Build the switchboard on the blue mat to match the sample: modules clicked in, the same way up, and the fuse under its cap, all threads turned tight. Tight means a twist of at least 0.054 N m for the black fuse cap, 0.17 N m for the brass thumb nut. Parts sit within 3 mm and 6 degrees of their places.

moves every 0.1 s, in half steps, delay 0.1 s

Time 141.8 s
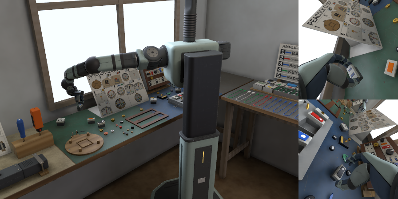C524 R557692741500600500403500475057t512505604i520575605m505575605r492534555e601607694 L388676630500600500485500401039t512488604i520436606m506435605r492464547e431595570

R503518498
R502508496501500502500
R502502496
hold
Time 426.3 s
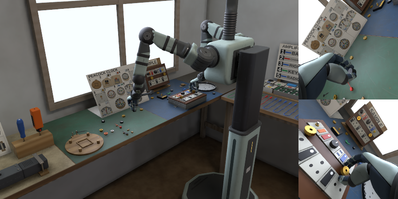C524 R583688707501600500419501559032t513517604i520562606m505562605r491534555e603570706 L476676610500600500552500415011t513473604i520450605m506448605r492464547e500563588

R498498501499432503500
R498498501498426501500
R500500500498410501500
R501500497498392501500
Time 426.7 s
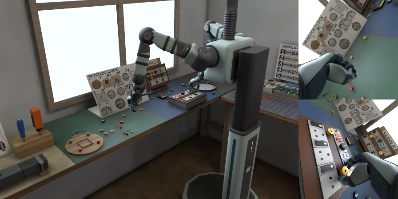C524 R582687707501600501401501517032t513517604i520562606m505562605r491534555e609573711 L476676610500600500552500415011t513473604i520450605m506448605r492464547e500563588

R502500499498384501500
R502498499500382500500
R503500498500380500500
R503500498500382500500
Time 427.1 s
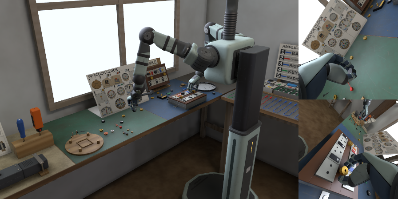C524 R582687707500600500430500429032t513517604i520562606m505562605r491534555e604577710 L476676610500600500552500415011t513473604i520450605m506448605r492464547e500563588

R503500498500382500500
R503498498500386500500
R503498498500396500500
R503500498500412500500t500501500i500497499m500498500
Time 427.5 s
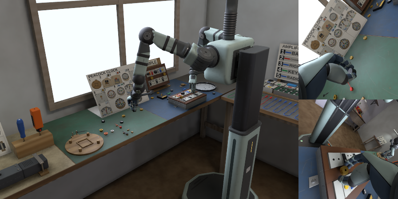C524 R582687707500600500497500400032t513517604i520562606m505562605r491534555e594584703 L476676610500600500552500415011t513473604i520450605m506448605r492464547e500563588

R503500498500448500500t500505500i500493499m500495500
Ri500494500
Rt500504500m500495500
Rt500504500i500496500m500495500
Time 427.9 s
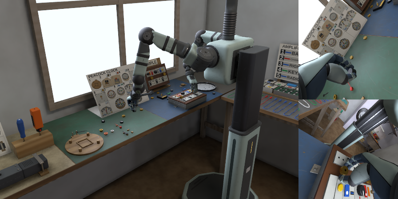C524 R582687707500600500529500404023t513521604i520556605m505557605r491534555e591586700 L476676610500600500552500415011t513473604i520450605m506448605r492464547e500563588

Rt500504500 Lt502487496
Rt500504499m500498499
Rt501515495i499492497m499494497r500500499
Rt503525490i498487495m499489495r500500497
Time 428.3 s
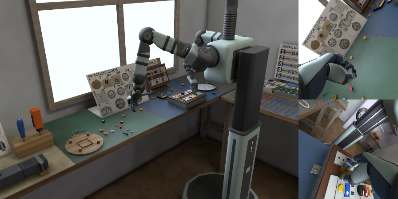C524 R582687707500600500528500404018t513523604i520554606m505554605r491534555e591586700 L476676610500600500552500415011t514473604i520450605m506448605r492464547e500563588

Rt504528488i498485494m499488494
R503498498500504500500t503521492i498487496m500491496
R503498498500530500500t503519493i498488496m500492497r500500498
R504498499500562500500r500500498
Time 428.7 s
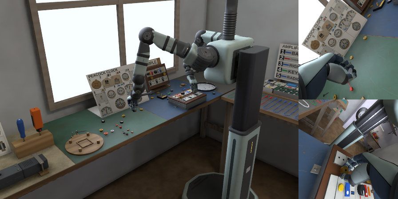C524 R582687707500600500525500403015t512525604i520553605m505552604r491534552e592586701 L476676610500600500552500415011t514473604i520450605m506449605r492464547e500563588

R503498501500592500500t503519494i498489497r500500498
R503498501500608500500t503518494m500493497r500500498
R502498499500616500500t503517495i499490497m500494498r500501498
R502498499500616500500r500501498
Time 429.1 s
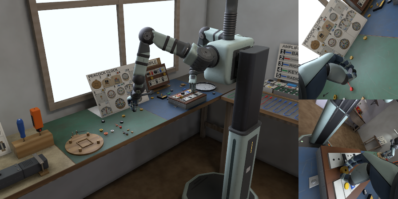C524 R582687707500600500457500410015t512525604i519553606m505552604r491534549e602579708 L476676610500600500552500415011t514473604i520450605m506448605r492464547e500563588

R502498499500616500500t503516495i499491497m500495498
R502498499500616500500r500501499e529478514
R502498499501618502500t504518494i498491497m500494498r500501499
R502498499501614502500
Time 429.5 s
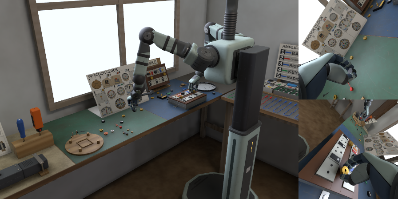C524 R582687708501600500403501474016t512524604i520553605m505552605r491535548e609573712 L476676610500600500552500415011t514473604i520450605m506449605r492464547e500563588

R502498496500598500500
R501498497500582500500t504517494
R501500497500574500500
R502500496500568500500
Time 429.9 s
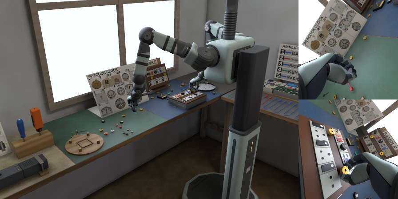C524 R583687707500600500410501543016t512524604i520553605m505552605r491536547e605571708 L476676610500600500552500415011t514473604i520450605m506449605r492464547e500563588

R502498496500560500500
R501500497500556500500
R499500496500556500500t504517494i499489496m500493497
R499500496500562500500
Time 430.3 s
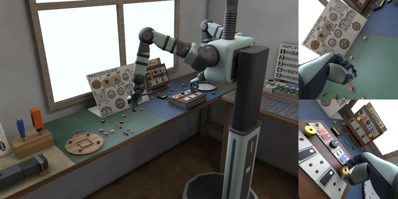C524 R583687707500600499437500578016t512525604i520554605m505552605r491536547e596572701 L476676610500600500552500415011t514473604i520450605m506449605r492464547e500563588

R501500497502568499500e448524453
R499498498501572497500 Li499505499m499508497
R499498498501584497500t505519493i498488496m499492496
R499500498500602500500
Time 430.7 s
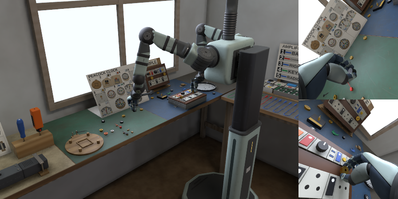C524 R583687707500600499482501598015t512525604i521553605m505552605r491536547e588576693 L476676610500600500552500415011t514473604i520450606m505449605r492464547e500563588

R499500498500614500500
R500498500500620500500t505520493i497488496
R500498500499620498500t505521493i497487496 Lt500488496i499506498m500507497
R500498500499620498500t505521492
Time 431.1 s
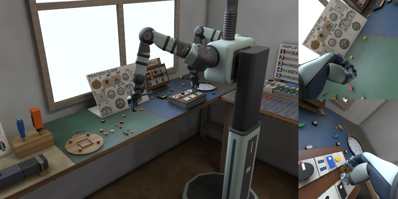C524 R583687707499600500560500580015t513525604i520553605m504552604r491536547e587580694 L476676610500600500552500415011t514473604i520450606m505449605r492464547e500563588

R502500499499620498500 Lt499488496
R503500501499620498500t504519493i498488496m501493498e512536521
R503498501497612499500m501494498
R503498501498602501500t503518494i499489496m500495498e525520529
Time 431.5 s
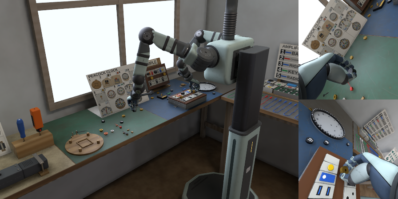C524 R582687707500600501600500506015t513525604i519553606m505552605r491536547e591587699 L476676610500600500552500415011t514473604i520450606m505449605r492464547e500563588

R503498501498574501500t503517495
R503498501500536500500t503516495i499490497m500495498
Rt504515495
Ri498491497m500496498
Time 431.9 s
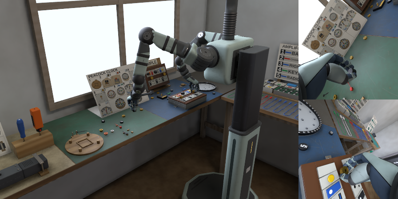C524 R582687707500600501593500464016t512524604i520553605m505552605r491536547e594589703 L476676610500600500552500415011t514473604i520450606m505449605r492464547e500563588

hold
Rt502508498i499495498m500498499
Rt499500500i501500500m501500500
Rt500499500m500501500
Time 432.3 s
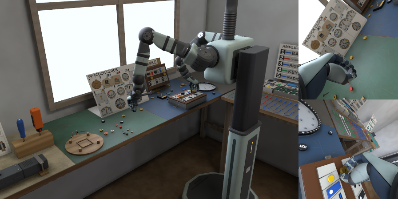C524 R582687707500600501593500464018t512523604i520554606m506553605r491536547e594589703 L476676610500600500552500415011t514473604i520450606m505449605r492464547e500563588

Ri500501500
Rt500499500m500501500
Ri500501500m500501500
Rt500496500i500505500m500505500
Rt500494500i500507500m500508500r500499504
Rt500496500r500498505
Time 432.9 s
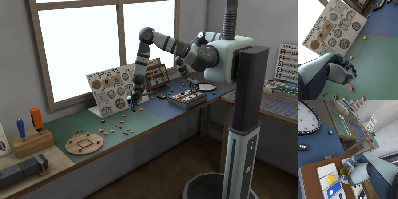C524 R582687707500600501593500464027t512519604i520559606m505558605r491536548e594589703 L476676610500600500552500415011t514473604i520450606m505449605r492464547e500563588

Rr500498506
Rm500501500r500499504
Rr500500503
R504500499500484500500
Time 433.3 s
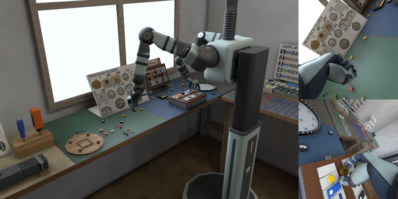C524 R582687707500600501593500464033t512517604i520562606m505562605r492534554e594589703 L476676610500600500552500415011t514473604i520450606m505449605r492464547e500563588

R504500499500454500500
R502498499500422500500r500500501
R502498499500398500500
R503498498500386500500
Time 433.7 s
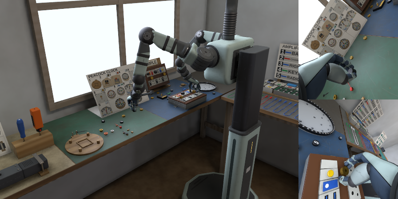C524 R582687707500600500599500515033t512517604i520562606m505562605r491534555e588584696 L476676610500600500552500415011t514473604i520450606m505449605r492464547e500563588

R504498499500384500500
R504498502501384502500
R504500502501384502500e493478483
R503500501501384502500e510494515
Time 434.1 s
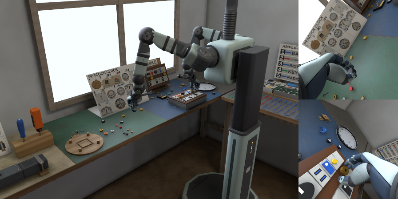C524 R583687707500600500553500585033t512517604i520562606m505562605r491534556e585577689 L476676610500600500552500415011t514473604i520450606m505449605r492464547e500563588

R501498502501384502500e518496526
R500498500501392502500
R502498499501410502500
R502498499501422502500
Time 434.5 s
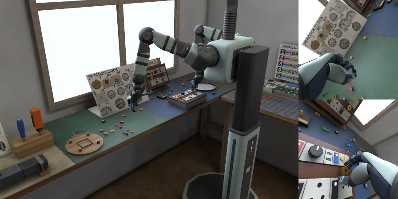C524 R583687707500600500478500598032t513518604i520562606m505562605r491534556e588575694 L476676610500600500552500415011t514473604i520450606m505449605r492464547e500563588

R502500499501430502500
R501500502501438502500
R502500503498442501500
R501498502498444501500
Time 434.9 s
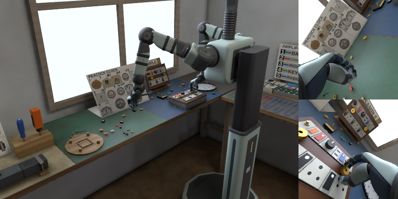C524 R583688707501600500432500573032t512517604i520562606m505562605r491534556e597571702 L476676610500600500552500415011t514473604i520450606m505449605r492464547e500563588

R500496500500444500500i500499500
R500498500500438500500
R498498501499432503500
R498498501499428503500
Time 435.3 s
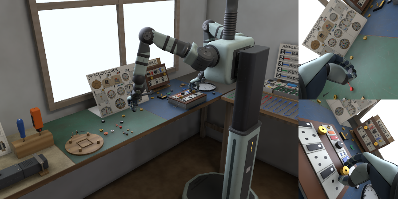C524 R582687707501600501409501542032t512517604i520561606m505562605r491534556e605571709 L476676610500600500552500415011t514473604i520450606m505449605r492464547e500563588

R501500502498416501500
R501500502498396501500
R502500499499384503500
R502500499501382502500 Lt499488496m500507496
